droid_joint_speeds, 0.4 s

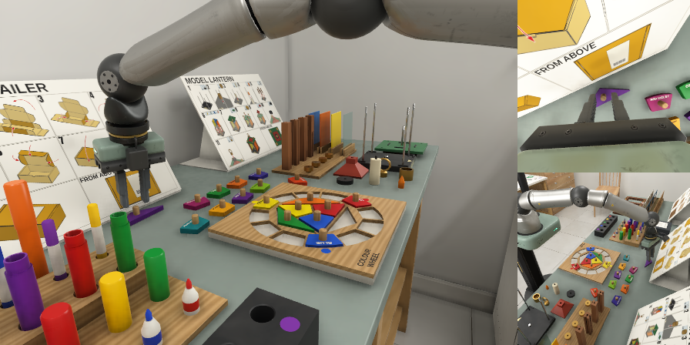R joints -8 73 10 37 -17 61 38, 792 122 823, 18 -6 -98, -35 -94 0, 28. Torso joints 503. Base. Camera 284 486 1040, 50 -81 -29, -86 -52 -3

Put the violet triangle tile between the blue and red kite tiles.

[0.00, 0.05, -0.01, 0.00, 0.00, -0.05, 0.01, 0.75, 0.000, 0.000, 0.000, 0.000]
